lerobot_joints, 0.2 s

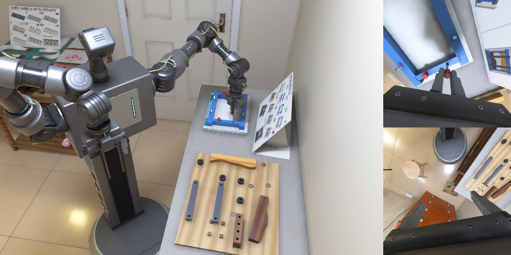R joints 161 17 -125 123 -43 52 -163, 365 -130 494, 0 0 -100, 0 100 0, 110. L joints 77 120 -107 111 -61 -3 -8, 103 660 116, 0 -1 -100, 100 6 0, 16. Torso joints 803. Base. Camera 1115 -321 1282, -61 42 -67, 58 82 -1
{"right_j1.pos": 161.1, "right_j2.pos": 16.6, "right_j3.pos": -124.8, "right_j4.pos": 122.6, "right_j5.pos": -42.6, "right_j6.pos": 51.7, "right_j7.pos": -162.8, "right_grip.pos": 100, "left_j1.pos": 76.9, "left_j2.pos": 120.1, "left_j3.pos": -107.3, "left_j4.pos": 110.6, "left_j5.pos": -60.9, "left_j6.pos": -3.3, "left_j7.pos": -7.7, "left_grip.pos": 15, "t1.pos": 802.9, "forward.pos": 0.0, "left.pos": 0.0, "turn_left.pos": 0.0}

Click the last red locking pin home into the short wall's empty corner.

{"right_j1.pos": 161.1, "right_j2.pos": 16.6, "right_j3.pos": -124.8, "right_j4.pos": 122.5, "right_j5.pos": -42.6, "right_j6.pos": 51.7, "right_j7.pos": -162.9, "right_grip.pos": 100, "left_j1.pos": 77.2, "left_j2.pos": 119.5, "left_j3.pos": -108.5, "left_j4.pos": 110.3, "left_j5.pos": -60.0, "left_j6.pos": -3.9, "left_j7.pos": -7.6, "left_grip.pos": 8, "t1.pos": 802.9, "forward.pos": 0.0, "left.pos": 0.0, "turn_left.pos": 0.0}
